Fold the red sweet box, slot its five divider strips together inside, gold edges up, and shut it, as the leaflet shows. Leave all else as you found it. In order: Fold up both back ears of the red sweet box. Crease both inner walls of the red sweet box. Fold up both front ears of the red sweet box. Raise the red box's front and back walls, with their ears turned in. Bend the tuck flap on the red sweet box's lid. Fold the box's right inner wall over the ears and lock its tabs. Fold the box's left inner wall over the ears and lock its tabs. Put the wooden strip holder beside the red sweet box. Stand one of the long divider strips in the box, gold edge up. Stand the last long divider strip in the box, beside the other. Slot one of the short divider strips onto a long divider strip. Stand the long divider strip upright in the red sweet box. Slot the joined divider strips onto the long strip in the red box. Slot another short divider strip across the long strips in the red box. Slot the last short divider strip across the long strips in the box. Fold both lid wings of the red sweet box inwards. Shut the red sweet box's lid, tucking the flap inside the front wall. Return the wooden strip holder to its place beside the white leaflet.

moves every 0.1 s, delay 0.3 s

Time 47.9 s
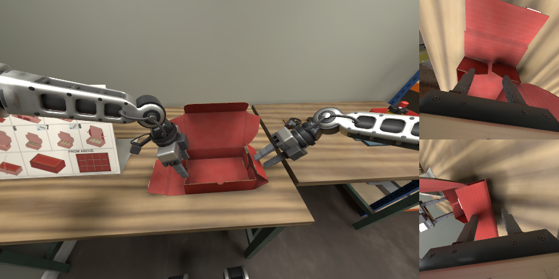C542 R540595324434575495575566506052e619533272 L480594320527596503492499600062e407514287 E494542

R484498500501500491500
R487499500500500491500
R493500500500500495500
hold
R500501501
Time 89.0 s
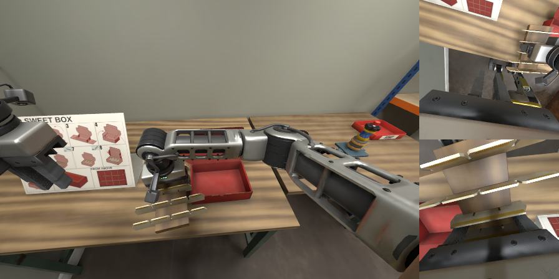C542 R463614309500600506401501485089e532559302 L426563285500600500600500508022e373513236 E494542

R491521504
R498516501499501501500
R500511500
R500508500
R500506499
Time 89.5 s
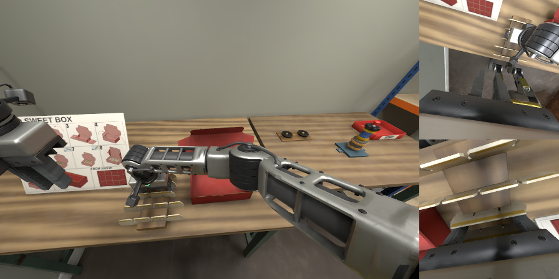C542 R451629313500600506400501492089e520563295 L426563285500600500600500508022e373513236 E494542

R500504499
hold
hold
R500499500500500500500
hold
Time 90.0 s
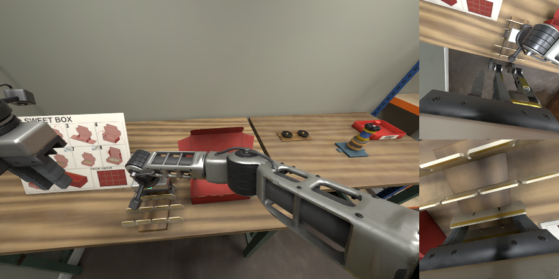C542 R451634313500600505400500492089e519565294 L426563285500600500600500508022e373513236 E494542

hold
hold
R500500500500500500520
hold
hold
hold
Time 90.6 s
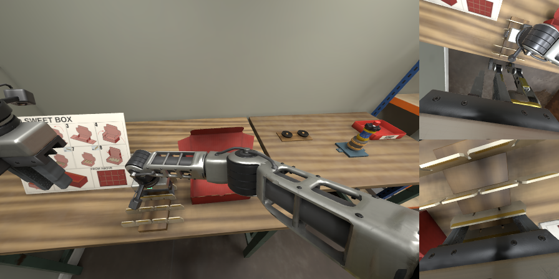C542 R451634313500600505400500492109e520565294 L426563285500600500600500508022e373513236 E494542

R500498500
R500493499
R500486499
R500476499
R501469499
R501468499
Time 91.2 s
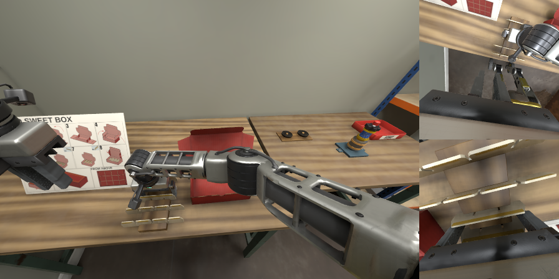C542 R451632313500600505400500492109e520563295 L426563285500600500600500508022e373513236 E494542

R507472500500494499500
R523481504500480497500
R537488508500469495500
R543491509501465495500
R543492508502464495460
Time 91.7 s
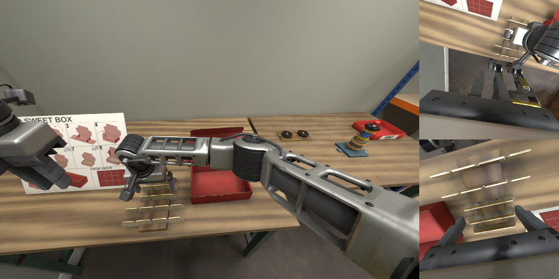C542 R453616313500600506401501485109e526557301 L426563285500600500600500508022e373513236 E494542

R543493509503464495460
R544494509503465495460
R544495509504465495460
R544496509505464496460 L502504500500497500500
R544496509505464497469 L507512501500491500500
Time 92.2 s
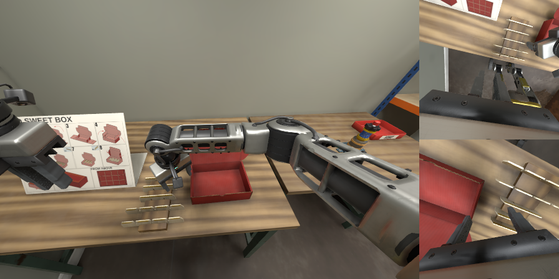C542 R477611318504599512433511427069e549551308 L426563285500600500600500508022e373513236 E494542

R544497509505465498500 L513522503500483500500
R544497509505465499500 L518532504500474500500
R544498508505464499500 L521538504500468500500e507499526
R544499508505464500500 L522539504501466501500e510501532
R543499507505464501500 L523539503501465500500e513501534
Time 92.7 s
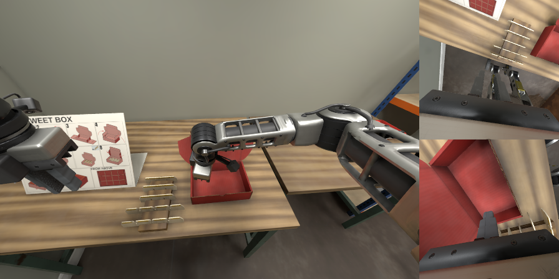C542 R501609322498597523494523403000e577544306 L430570286500600500596500527022e374512242 E494542

R543499506505464501500 L523538503501465500500e514505535
R543500506505465502500 L523537503500466500500e513515535
R541501505505466503500 L523536503500467499500e516517534
R539500504504467503500 L522535502501468500500
R537500504503468503500 L521533501501470500500
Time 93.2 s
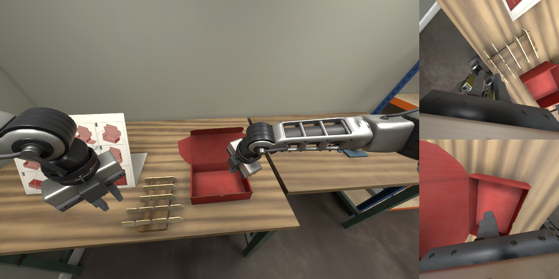C542 R525609326479595525555532423000e606539289 L442592287499600500561500579022e381515261 E494542

R536501503503469503500 L520531501501471500500
R536502502503469504500 L518527501500475500500
R536502502502469504500 L516522501500481499500
R533501501501471504500 L512516501501487499500
R526501500501475503500 L505508500501494500500
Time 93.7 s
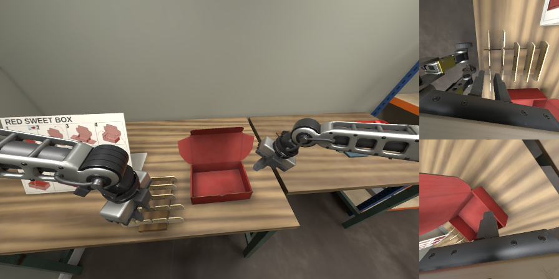C542 R546609328461591513586541469000e619537273 L454610288499600500508500600022e392524277 E494542

R518501500501483502500 L501501500500498500500
R508500500500492501500
hold
hold
hold
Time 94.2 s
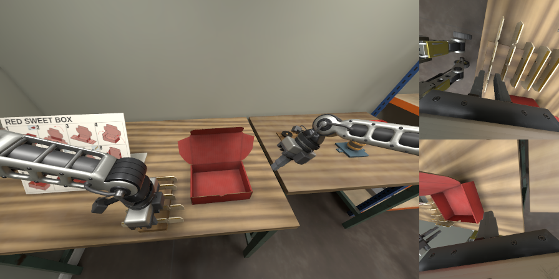C542 R560609328453588496588547508000e620538271 L458616288500600500492500600022e394528280 E494542

L500511502e505503504
L500522503
L500524501
L500521500
L500514500
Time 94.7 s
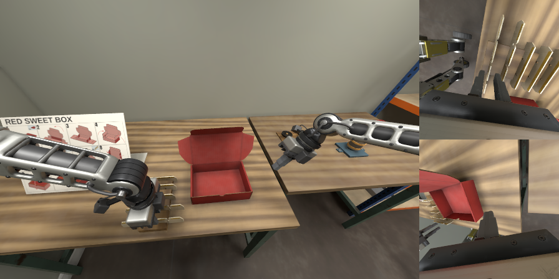C542 R560609328453588495588547508000e619538271 L458620289500600500492500600022e396530281 E494542

L500507500
hold
hold
L500500500500500500478
hold
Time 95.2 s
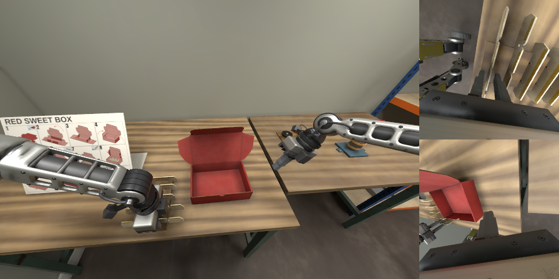C542 R560609328453588495588547508000e620538271 L458627289500600500492500600022e397534282 E494542

hold
hold
hold
hold
L500493500
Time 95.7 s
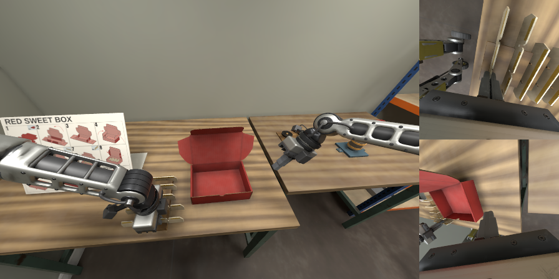C542 R560609328453588495588547508000e620538271 L458627289500600500492500600001e397534282 E494542

L500486500
L500481500
L500478500
L500474501
L504473502
L520478513e517487512
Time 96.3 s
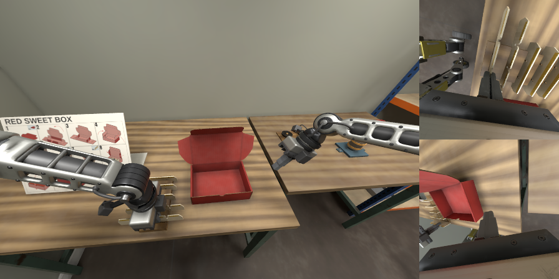C542 R560609328453588495588547508000e620538271 L458619289500600500492500600001e395530281 E494542

L537485526e534490525
L546488531e543495528
L548489530500499500500
L548492530
L548496531
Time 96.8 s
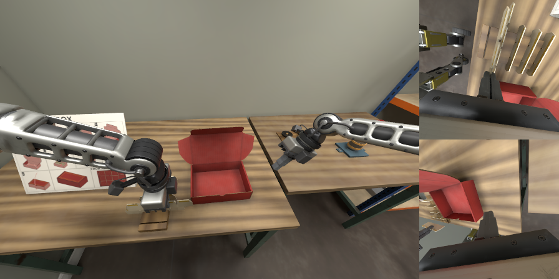C542 R560609328453588495588547508000e619538271 L472608298500600500492500600001e407524288 E494542

L547500532
L546504533
L545508533501499500500
L543511532
L534511527
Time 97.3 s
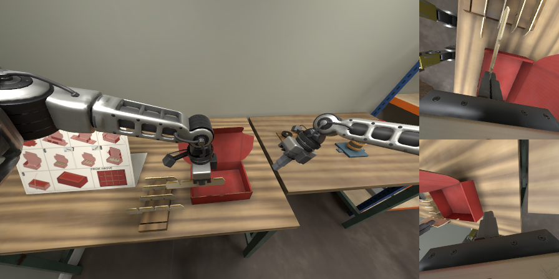C542 R560610328454588495588547508000e619538271 L498607315500600499491501600001e433528298 E494542

L523509520
L511505511
L503502504
hold
hold
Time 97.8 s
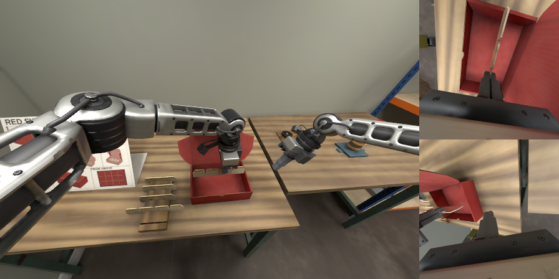C542 R560610328454588495588547508000e619538271 L515611327500600500490500600001e452536298 E494542

L498512502
L498523505500500499500
L498528508
L498528511
L499524509
L500518504
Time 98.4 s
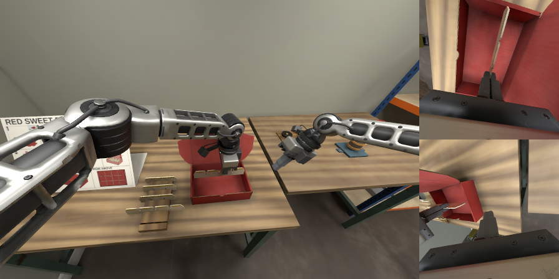C542 R560610328453588495588547508000e620538271 L514618329501600500490500600001e454541297 E494542

L500512501
L500507500
hold
hold
hold
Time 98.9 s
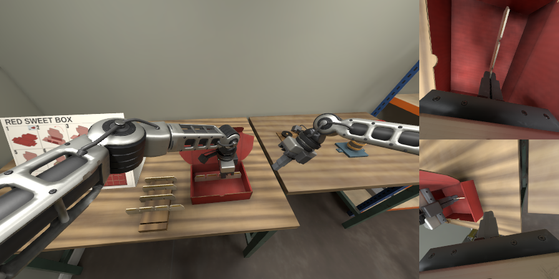C542 R560610328454588495588547508000e620538271 L514628332501600500490500600001e457547296 E494542

L500501500500500500514
hold
hold
hold
L500496500
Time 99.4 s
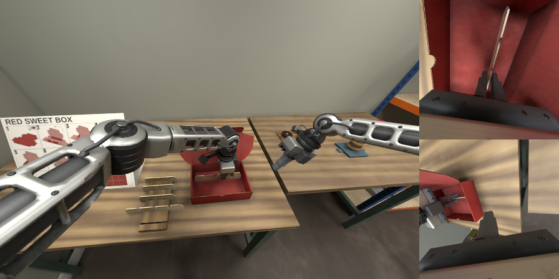C542 R560610328453588495588547508000e620538271 L514629332500600500490500600015e458547296 E494542

L500491500
L500487500
L500483500
L501479496
L501476488
L488476479500500500505
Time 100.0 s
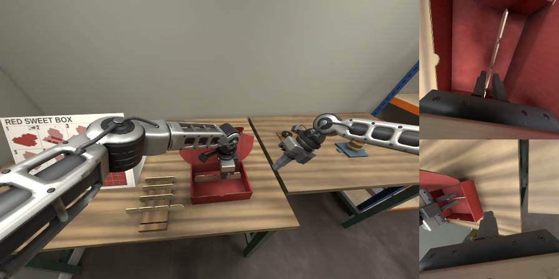C542 R560610328453588495588547508000e620538271 L514626332500600500490500600015e456545296 E494542

L466479473e455472505
L449485470
L443491469
L442496469499501500500
L442501469
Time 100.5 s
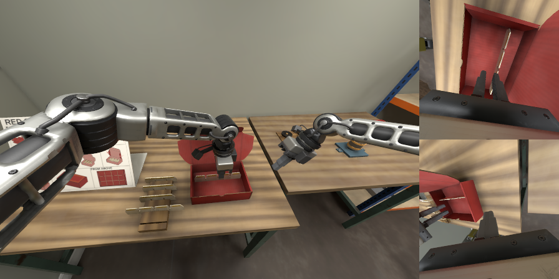C542 R560609328453588495588547508000e620538271 L504612322500600501491499600015e437531298 E494542

L441506470499501501500
L441510472
L448510476
L460509482e467499478
L475507489e481498486
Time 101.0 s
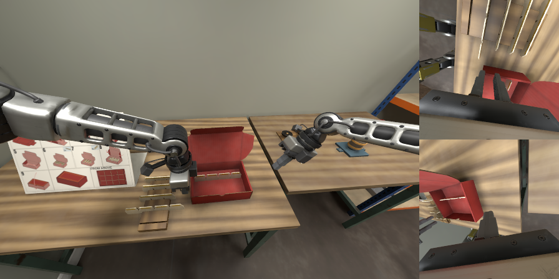C542 R560609328453588495588547508000e620538271 L473611306500600500492500600020e406526288 E494542

L490504495
hold
hold
hold
L499511501
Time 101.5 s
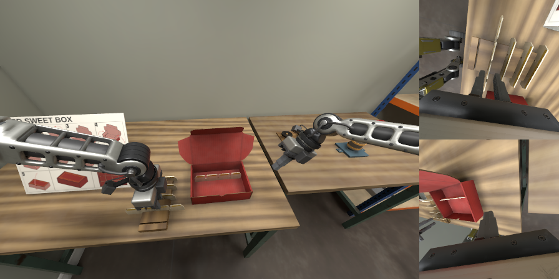C542 R560609328453588495588547508000e620538271 L458616299500600500492500600020e397526282 E494542

L499522501
L500524500
L500520500
L500513500
L500507500
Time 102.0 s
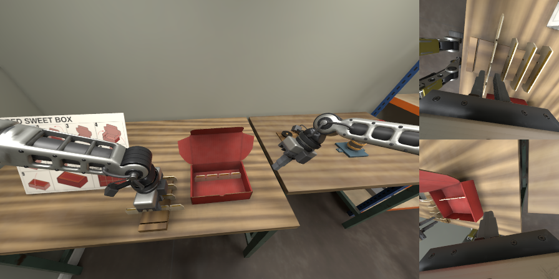C542 R560609328454588495588547508000e620538271 L458622299500600500492500600020e398531283 E494542

L500503500
hold
hold
L500500500500500500480
hold
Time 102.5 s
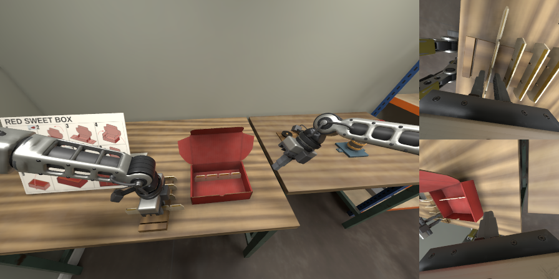C542 R560609328453588495588547508000e620538271 L457627299500600500492500600020e399533283 E494542

hold
hold
hold
hold
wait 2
L500493500
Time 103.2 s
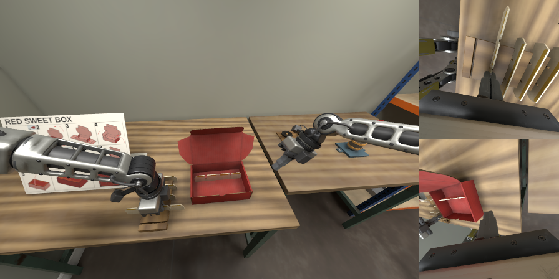C542 R560609328453588495588547508000e620538271 L457627299500600500492500600001e399533283 E494542

L500486500
L500481500
L500478500
L500474500e497484496
L504472501e500481498
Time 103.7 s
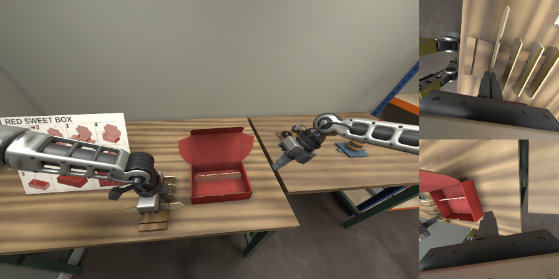C542 R560609328453588495588547508000e620538271 L458622299500600500492500600001e397531282 E494542

L524472504
L546473510
L557481517
L559491522500499500500
L559499525e555505523
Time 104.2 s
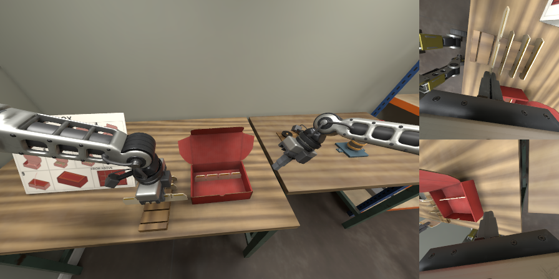C542 R561609328454588495588547508000e620538271 L468607301500600500492500600001e404522286 E494542

L559504526e557508518
L559509527
L556514525
L545514520501499499500
L531512514
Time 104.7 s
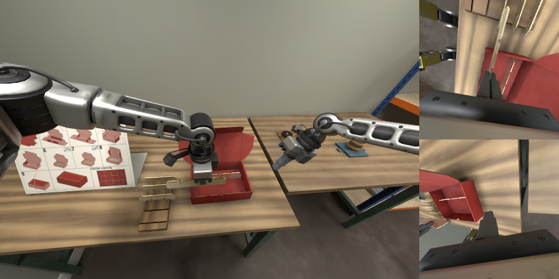C542 R560609328454588495588547508000e620538271 L500606314499600499491501600001e435526298 E494542

L515508508
hold
hold
hold
hold
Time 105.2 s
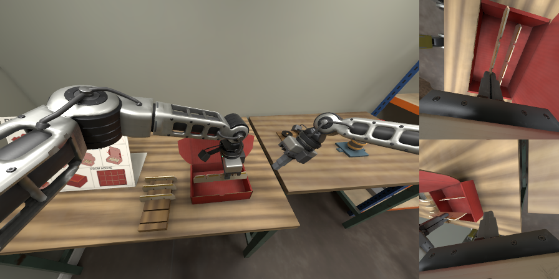C542 R560609328454588495588547508000e620538271 L515611321500600500490500600001e451533298 E494542

hold
L498512500
L497524500
L498529500
L500528500500500499500
L500524500
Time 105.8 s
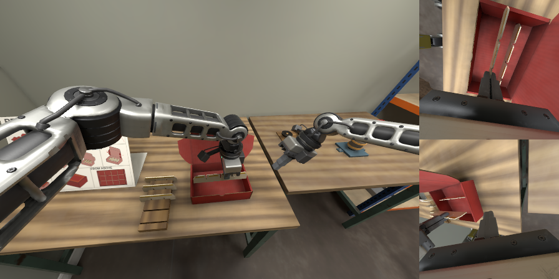C542 R560609328453588495588547508000e620538271 L514615321500600500490500600001e451536298 E494542

L500518500
L500511500
L500506500
L500503500
hold
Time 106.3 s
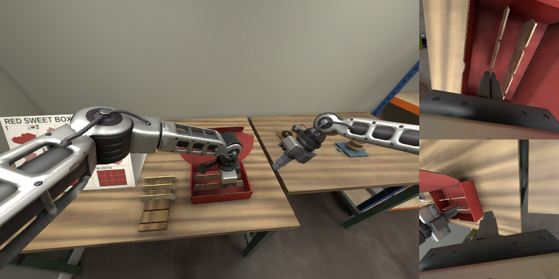C542 R560609328454588495588547508000e620538271 L514627321501600500490500600001e452543297 E494542

hold
hold
L500501500500500499514
hold
hold
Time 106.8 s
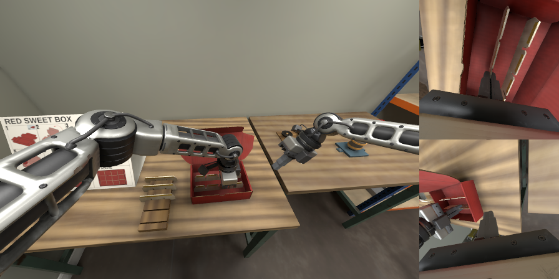C542 R560609328453588495588547508000e620538271 L514628321500600500490500600001e453543297 E494542

hold
L500497500
L500492500
L500486500
L500483500
